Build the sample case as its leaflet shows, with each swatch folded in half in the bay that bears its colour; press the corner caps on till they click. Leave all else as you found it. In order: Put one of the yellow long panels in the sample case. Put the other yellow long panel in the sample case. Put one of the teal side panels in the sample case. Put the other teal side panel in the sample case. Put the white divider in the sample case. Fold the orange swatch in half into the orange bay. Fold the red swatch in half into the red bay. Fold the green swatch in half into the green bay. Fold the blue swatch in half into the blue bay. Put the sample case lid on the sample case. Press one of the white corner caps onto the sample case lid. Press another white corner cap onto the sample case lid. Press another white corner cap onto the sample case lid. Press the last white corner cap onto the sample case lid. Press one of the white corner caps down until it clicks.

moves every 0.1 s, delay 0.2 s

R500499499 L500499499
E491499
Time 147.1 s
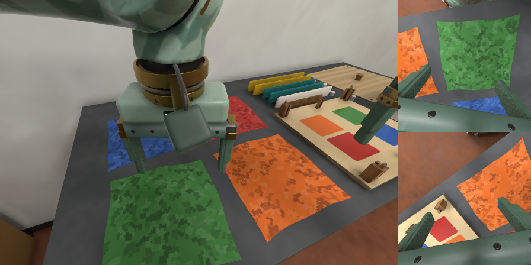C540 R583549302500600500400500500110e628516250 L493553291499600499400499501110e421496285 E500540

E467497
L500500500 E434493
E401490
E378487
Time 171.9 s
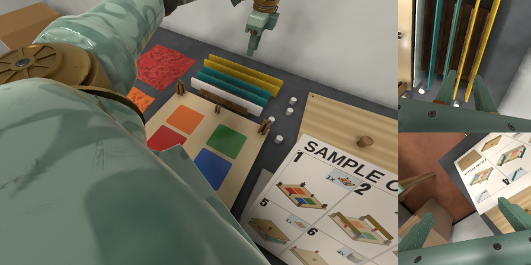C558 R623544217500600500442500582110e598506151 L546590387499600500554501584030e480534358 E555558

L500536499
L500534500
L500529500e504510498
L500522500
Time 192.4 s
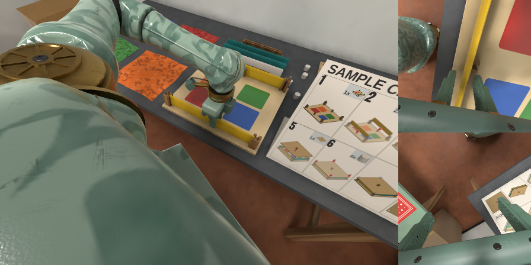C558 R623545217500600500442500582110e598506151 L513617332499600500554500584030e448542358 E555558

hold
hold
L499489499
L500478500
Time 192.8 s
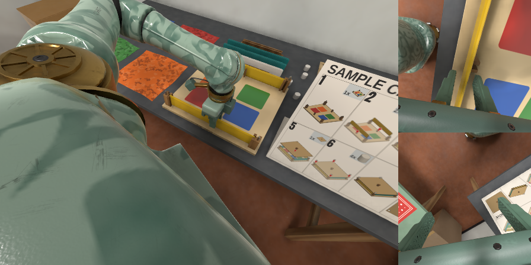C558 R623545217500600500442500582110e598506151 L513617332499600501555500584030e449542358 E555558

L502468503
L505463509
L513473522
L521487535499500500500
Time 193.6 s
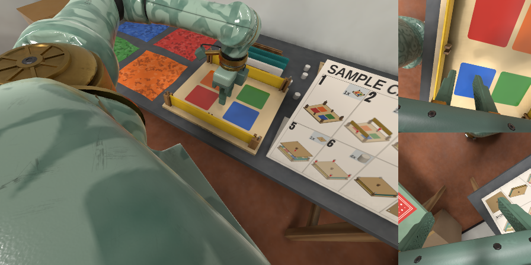C558 R623545217500600500442500582110e598506151 L522601346499600500554500584030e451537359 E555558

L527500544
L526500544501500499500
L524500540
L521500535501500499500
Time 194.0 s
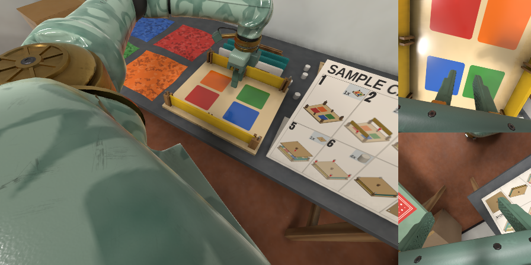C558 R623545217500600500442500582110e598506151 L534601365498600499555501583030e462537359 E555558

L516500527
L511500519
L506500510
hold
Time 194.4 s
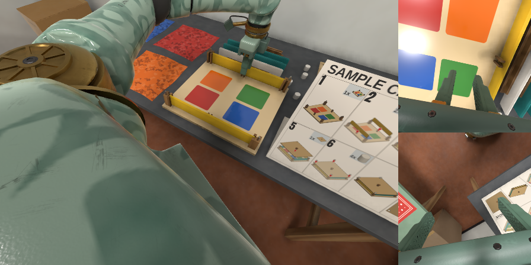C558 R623545217500600500442500582110e598506151 L543601380499600499555501583030e474539359 E555558

L500500500500500500500
L499500500
hold
hold
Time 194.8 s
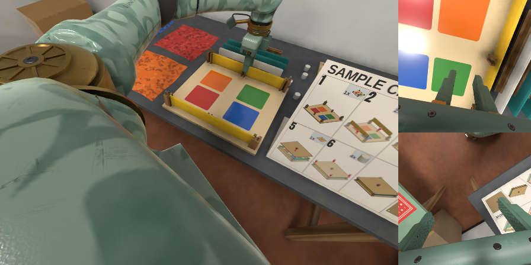C558 R623545217500600500442500582110e598506151 L545601382499600500555501583030e477539358 E555558

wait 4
B501500500
B503501500
B506503500
B510505500
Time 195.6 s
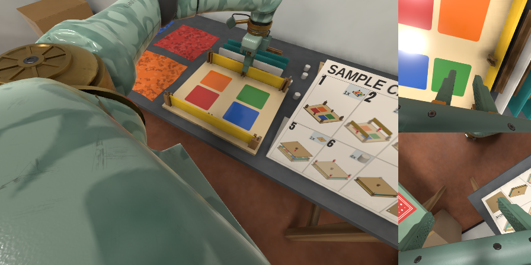C558 R623545217500600500442500582110e598506151 L544601382499600500555501583030e477539358 E555558

B513507500
B516508499
B519509499
B521510499
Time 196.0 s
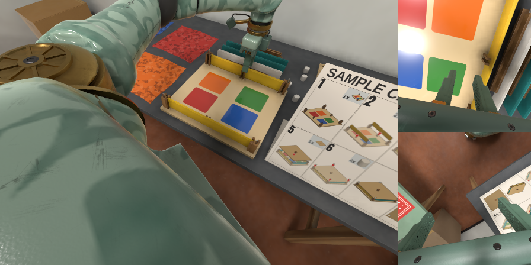C558 R623545217500600500442500582110e598506151 L544601382499600500555501583030e477539358 E555558

B522510500
B523511500
B524512500
B525512499
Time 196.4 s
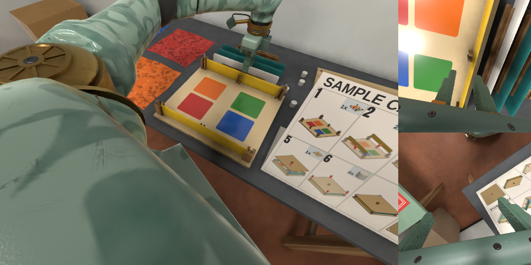C558 R623545217500600500442500582110e598506151 L544601382499600500555501583030e476539358 E555558

B525512499
B524511499
B523511500
L499499499 B521510500
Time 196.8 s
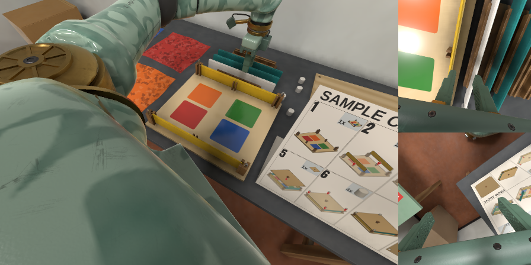C558 R623545217500600500442500582110e598506151 L544601382499600500555501583030e476539358 E555558

B519509499
B516508499
B514507500
B511505500
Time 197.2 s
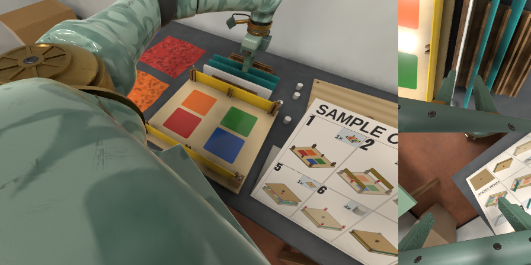C558 R623545217500600500442500582110e598506151 L544602382499600499555501583030e476539358 E555558

B507503500
B503502500
hold
hold
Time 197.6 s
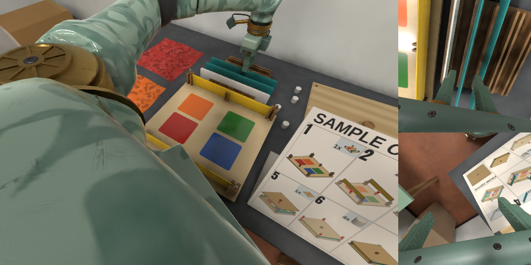C558 R623545217500600500442500582110e598506151 L544602382499600499555501583030e476539358 E555558

hold
hold
L500503500
L499508500
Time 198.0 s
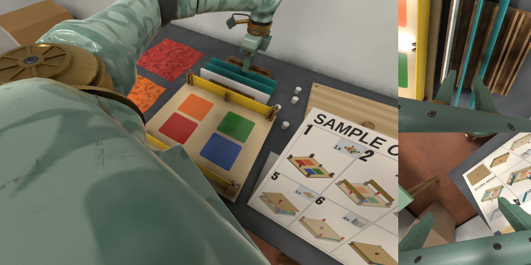C558 R623545217500600500442500582110e598506151 L544601382499600500555501583030e476539358 E555558

L499513501
L500517502
L500519501500499500500
L500520501
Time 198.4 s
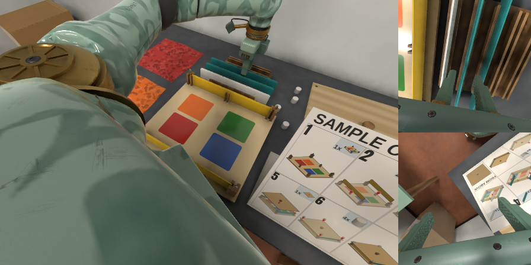C558 R623545217500600500442500582110e598506151 L544606383499600499555501583030e477541358 E555558

L500518501
L499516500
L499512500
L500508499
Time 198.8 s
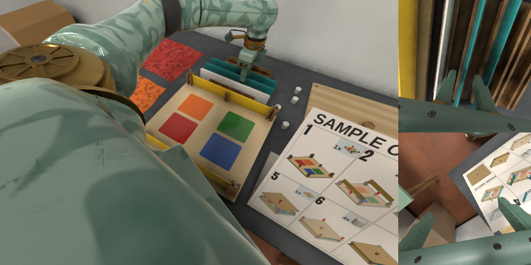C558 R623545217500600500442500582110e598506151 L544614383499600499555501584030e478545357 E555558

L500503500
L500501500
hold
hold
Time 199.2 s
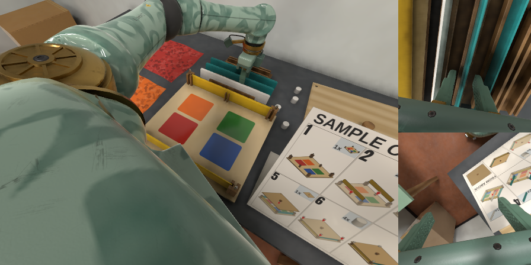C558 R623545217500600500442500582110e598506151 L544617383499600499555501584030e479546357 E555558

L499499500500500500470
hold
hold
hold
hold
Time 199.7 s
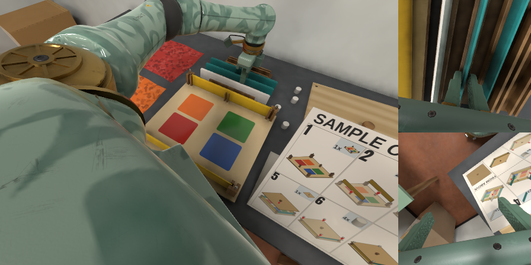C558 R623545217500600500442500582110e598506151 L544617383499600499555501584006e479546357 E555558

hold
L500491500
L500481500
L500470500
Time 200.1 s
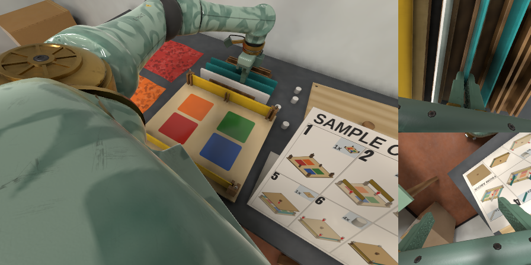C558 R623545217500600500442500582110e598506151 L544617383499600499555501584005e479546357 E555558

L500462499
L498457499
L496457498500499501500
L489469496500494501500
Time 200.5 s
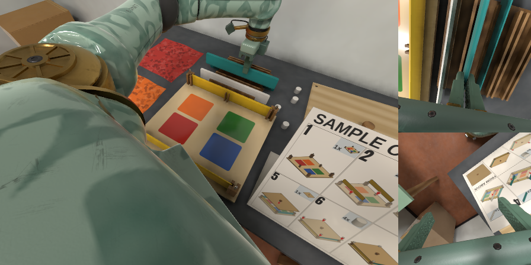C558 R623545217500600500442500582110e598506151 L544604383500600500555501584005e477542358 E555558

L481482494500487500500
L476492492500483500500e472491502
L473497490499482500500e473492502
L472499489499482500500
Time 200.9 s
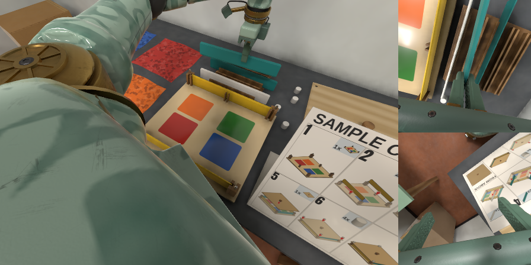C558 R623545217500600500442500582110e598506151 L539592381499600500543500590005e471535359 E555558

L471500490500482501500
L471499491500482501500
L471499490500482500500
L471500490500482500500
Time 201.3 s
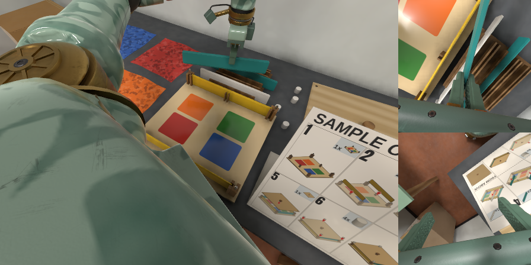C558 R623544217500600500442500582110e598506151 L527592377499600500518500598005e458533359 E555558

L472500490500481501500
L472499490499481501500
L471499490499482500500
L471499490500482500500
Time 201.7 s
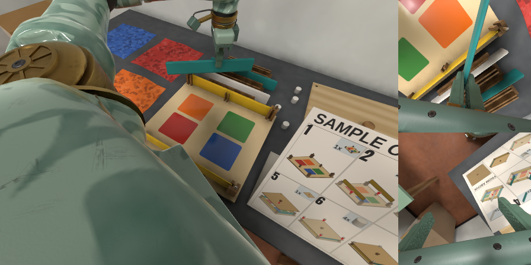C558 R623544217500600500442500582110e598506151 L515591373498600500490499599005e446533357 E555558

L471499490500482501500
L472499490500482501500
L472499490500482500500
L472499490500482500500
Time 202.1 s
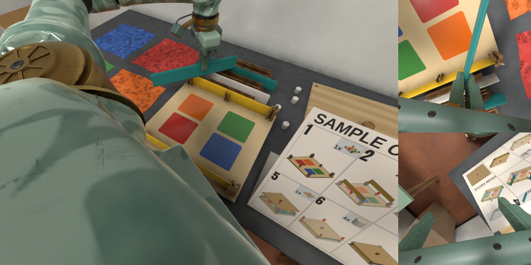C558 R623544217500600500442500582110e598506151 L502591369498600500464499593005e434534354 E555558

L471499490500482501500
L471499490500482501500
L472499490500482500500
L472500491500482500500
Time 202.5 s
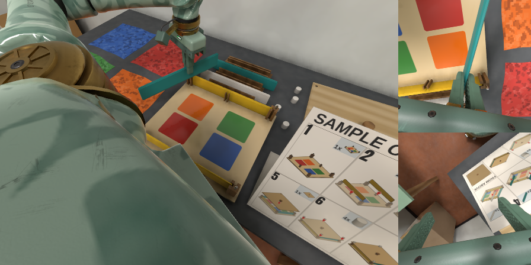C558 R623544217500600500442500582110e598506151 L490591365498600500440499580005e422535348 E555558

L472501491500482501500
L477504492500485501500e481504484
L482508493500489500500e485506486
L490512497499494500500
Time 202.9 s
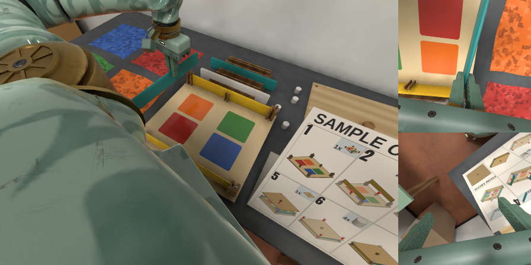C558 R623544217500600500442500582110e598506151 L478591361498600500421498561005e411536340 E555558

L496514499
L500510500
hold
hold
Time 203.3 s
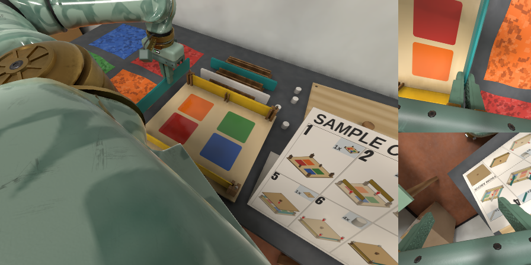C558 R623545217500600500442500582110e598506151 L475597360497600499416498555005e408537336 E555558

hold
L500501500
L500504501
L500506501
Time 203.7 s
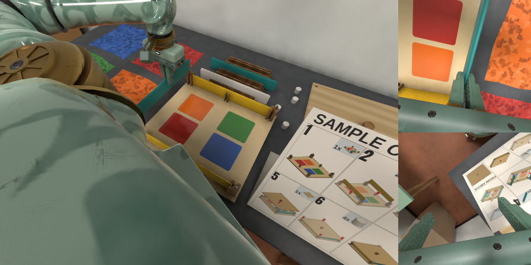C558 R623545217500600500442500582110e598506151 L475597360498600499416498555005e408537336 E555558

L500507501501499499500
L499508501
L499509500
L500508500
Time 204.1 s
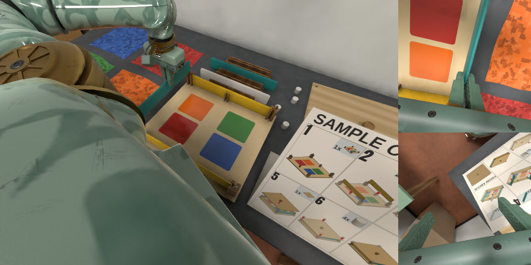C558 R623545217500600500442500582110e598506151 L475600361498600500416498554005e408538337 E555558

L500507500
L500506500
L500504500
hold
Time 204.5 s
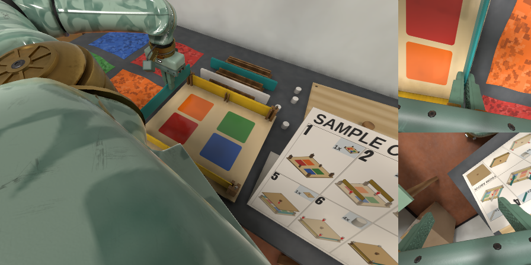C558 R623545217500600500442500582110e598506151 L475604361498600500416499554005e408538337 E555558

hold
hold
L499502499
L499504499
L500506500
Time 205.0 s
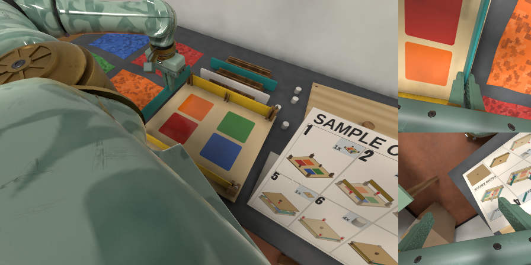C558 R623545217500600500442500582110e598506151 L475605361498600500416499554005e408538337 E555558

L500508500
L500509500
L500509500
L500509500
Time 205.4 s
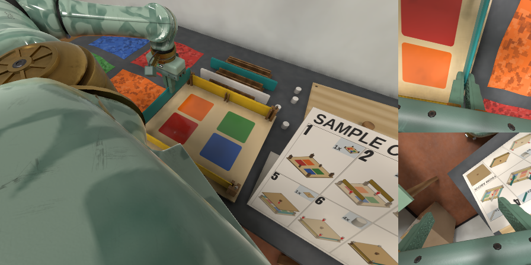C558 R623545217500600500442500582110e598506151 L475608361498600500416499554005e409538337 E555558

L499509499
L499510499499500500500
L500510500
L500508500
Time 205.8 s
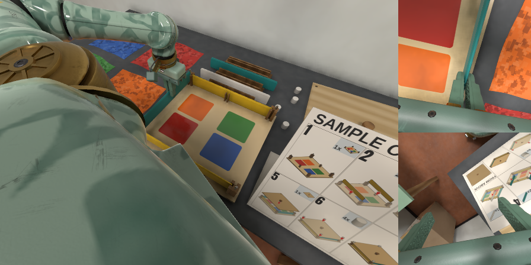C558 R623545217500600500442500582110e598506151 L475612360498600500416499554005e409538338 E555558

L500507499
L500505499
L500504500
hold
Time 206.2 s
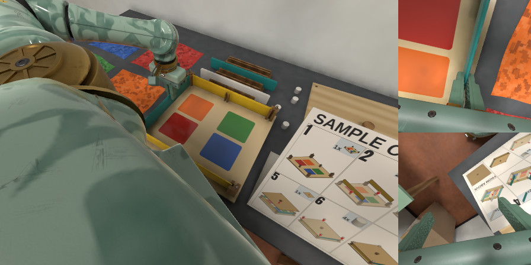C558 R623545217500600500442500582110e598506151 L475616361498600499416499554005e410538339 E555558

hold
hold
L499503500499500501525
Le501503502
L500502500
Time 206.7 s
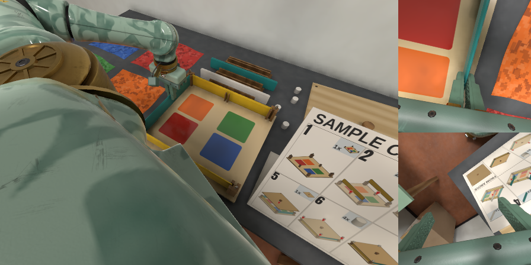C558 R623545218500600500442500582110e598507151 L475616361499600500416499554005e411538339 E555558

hold
hold
hold
hold
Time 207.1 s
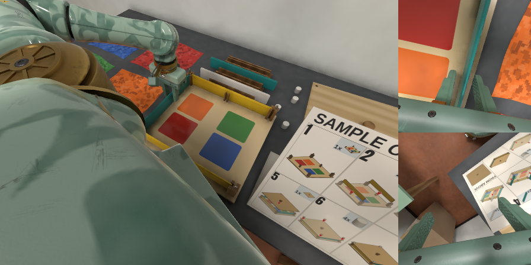C558 R623544217500600500443500582110e598506151 L475616360498600499416499554030e411538339 E555558

hold
L500490500
L500479500
L500468500
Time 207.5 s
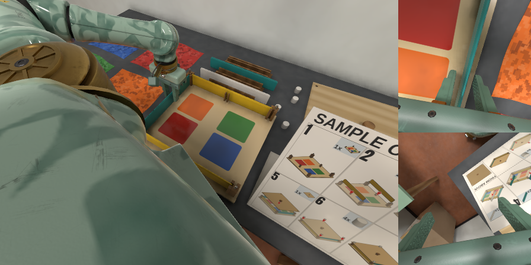C558 R623544217500600500442500582110e598506151 L475616360498600499416499554030e411538339 E555558

L502462501500501500500
L509469505500506500500
L516482510500512500500
L521493514500516500500
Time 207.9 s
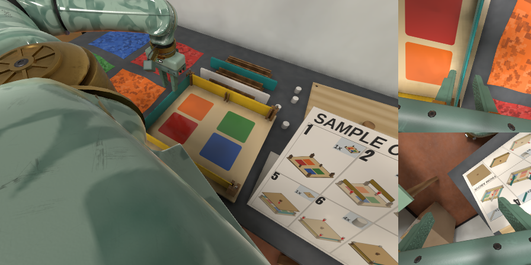C558 R623544217500600500442500582110e598506151 L476602361498600499417499556030e409537337 E555558

L523498516500518500500
L524499517500519500500
L524499517500518500500
L524500516500518499500
